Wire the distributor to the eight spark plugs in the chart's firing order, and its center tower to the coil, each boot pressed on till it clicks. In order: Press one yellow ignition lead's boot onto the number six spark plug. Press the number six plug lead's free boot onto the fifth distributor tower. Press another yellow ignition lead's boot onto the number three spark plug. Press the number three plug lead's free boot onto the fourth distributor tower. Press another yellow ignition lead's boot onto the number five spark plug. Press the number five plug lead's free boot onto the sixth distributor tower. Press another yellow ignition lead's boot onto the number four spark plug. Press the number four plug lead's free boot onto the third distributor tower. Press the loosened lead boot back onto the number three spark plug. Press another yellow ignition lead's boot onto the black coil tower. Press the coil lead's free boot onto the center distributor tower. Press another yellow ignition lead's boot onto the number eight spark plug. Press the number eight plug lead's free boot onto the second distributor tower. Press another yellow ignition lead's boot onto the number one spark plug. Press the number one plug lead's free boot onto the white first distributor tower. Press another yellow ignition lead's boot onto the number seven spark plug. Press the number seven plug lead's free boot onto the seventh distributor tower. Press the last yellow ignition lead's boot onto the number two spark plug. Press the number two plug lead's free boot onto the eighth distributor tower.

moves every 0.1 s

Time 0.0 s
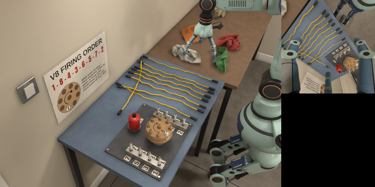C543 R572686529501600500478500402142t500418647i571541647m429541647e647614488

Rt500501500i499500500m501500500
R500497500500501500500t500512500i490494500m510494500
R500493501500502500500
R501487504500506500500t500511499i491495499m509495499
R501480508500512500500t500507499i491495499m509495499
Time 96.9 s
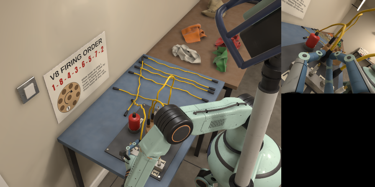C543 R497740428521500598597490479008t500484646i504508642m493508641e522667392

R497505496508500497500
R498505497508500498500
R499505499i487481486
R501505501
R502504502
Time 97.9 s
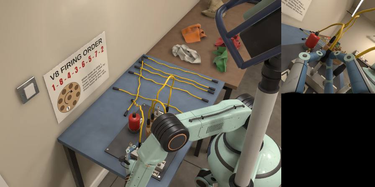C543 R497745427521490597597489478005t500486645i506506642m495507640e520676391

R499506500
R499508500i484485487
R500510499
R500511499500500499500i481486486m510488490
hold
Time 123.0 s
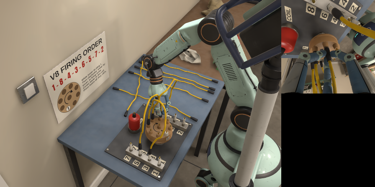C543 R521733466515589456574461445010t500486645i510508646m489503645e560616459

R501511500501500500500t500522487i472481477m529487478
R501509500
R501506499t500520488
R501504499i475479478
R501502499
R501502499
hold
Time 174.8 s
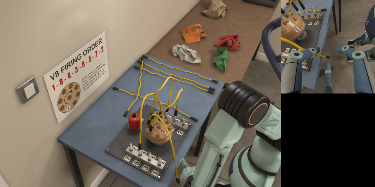C543 R549750399511564576562556444050t500467646i528516646m472516646e563629374

R505523493512477484500
R505523493512477484500
R506522493513477484500
R506521494513477484500
R506522494513477484500
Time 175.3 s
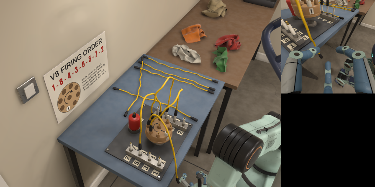C543 R551761396493545589590541486050t500467646i528516646m472516646e559649354

R506522495514478484500
R506522495515478485500
R506522495515478485500
R505523496516478484500
R504524499516479485500
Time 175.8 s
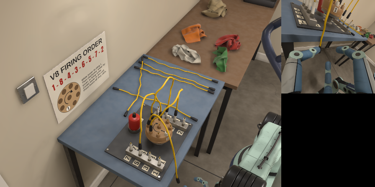C543 R553773393463524590593504537050t500467646i528516646m472516646e564673336

R501524502513481487500
R498523506511485490500
R496521509508489493500
R495517509504493496500
R495511507502497498500
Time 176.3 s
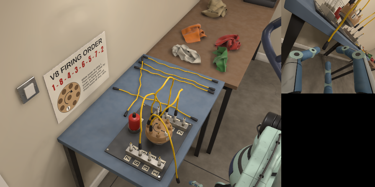C543 R552785395444515582579480558050t500467646i528516646m472516646e565693332

R496506505
R498503503
hold
hold
hold
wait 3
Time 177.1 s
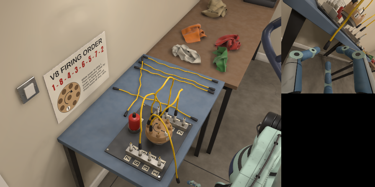C543 R551787397444515581579479558050t500467646i528516646m472516646e563695334

R498500504499500500500t500504500i496498500m504498500
R495500508498500499500
R492501512498500499500t500504500m504498500
R490502515497500500500t500504500i496498500m504498500
R490502515497500500500t500500501i500500501m501500500
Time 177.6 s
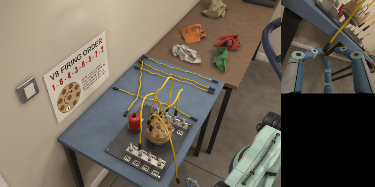C543 R548787401444518581578480559041t500471646i525514646m476514646e557694339

R491502514498500500500t500506498i492495497m509495497
R492502512499500500500t500502500i498499500m502499500
R493502510t500508497i490494496m509494496
R494502508t500498501i502501501m498501501
R496502506t500505499i493496498m507496498
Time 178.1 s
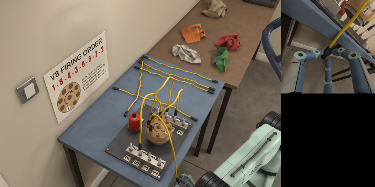C543 R544788408445520581579481559027t500477645i518510645m483510644e551695347

R498501503t500497501i504503502m495503502
Rt500499501
Ri505503502
hold
hold
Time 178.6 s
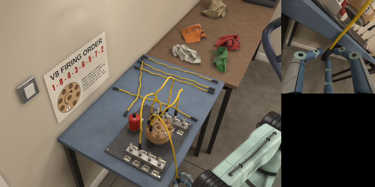C543 R543789409444520581579481559033t500475647i521512646m479512646e550695348

hold
R500500499t500505500i496498500m503498500
R501500499
Rt500505500i496497500
Rt500505500i496497500m503498500
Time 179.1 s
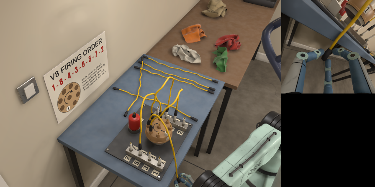C543 R543789409444520581579481559026t500480647i518511647m481511646e550695347

Rt500505500i496497500m503498500
Rt500505500i496498500m503498500
Rt500504498i495497497m504497498
Rt500514493i484490490m516490491
Rt500522487i474484481m526484482
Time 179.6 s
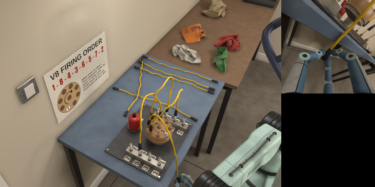C543 R543789409444520581579481559020t500483647i514509646m484510646e550695347

Rt500525484i474483480m525484481
Rt500527484i481483485m517485487
Ri485482487m518485485
Rt500525485i486481488
Ri487481487
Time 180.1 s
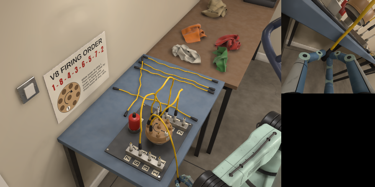C543 R543789409444520581579481559008t500484646i505508643m494508642e550695347

hold
Ri487480487m517484485
hold
Ri488479487m517483484
hold
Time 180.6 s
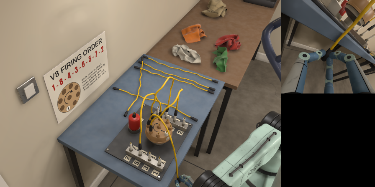C543 R543789409444520581579481559008t500484646i506508643m494508642e550695347

R501498498i489479488
R503494495
R506488491
R508481488t499526484i490479488m516483484
R508472483500502500500
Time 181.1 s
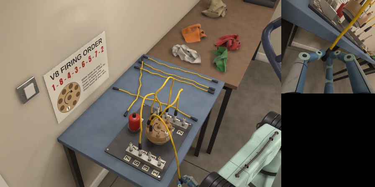C543 R545785406444520580578481559008t500483646i507507643m495508642e554689343

R505464482500504500500t499527484i491479489
R496459484501508501500
R487456489502512503500
R475457495503516503500t499527484i491479490m514483485
R466460500504519503500
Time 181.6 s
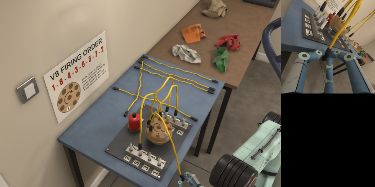C543 R541761398459518589588483544008t500483647i508506643m496508641e557665346

R459463503505521504500
R456466505506520505500
R455468509506520505500t499528483i492479490m513482485
R456470512506520505500
R458475518507519505500
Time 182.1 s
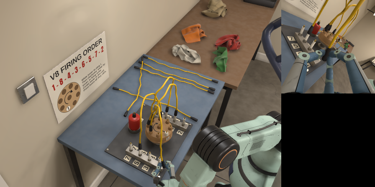C543 R521744402493508599599487508008t500483647i509505644m497508641e547659364

R463481523507517504500
R473490526506513503500t499528483i492480491m512481485
R482499527504510503500
R491506523503506502500
R497509518502502501500
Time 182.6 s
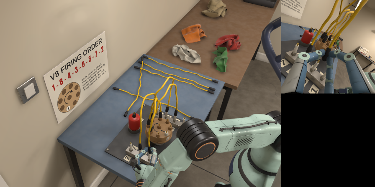C543 R507737416521499598598494479008t500483647i509505644m497508641e538668377

R500508511t499528483i492481491m511480485
R501505506
R500503503
R500501501t499528483i493482492m511479485
hold
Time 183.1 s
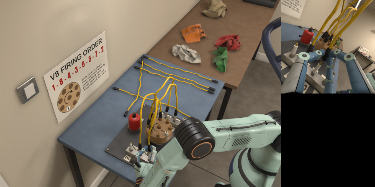C543 R507740420521498598598495479008t500483647i509505644m497508641e537669379

hold
hold
Rt499528483m510478484
hold
Ri494483493
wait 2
R500502499503501503500
R500505498505501507500
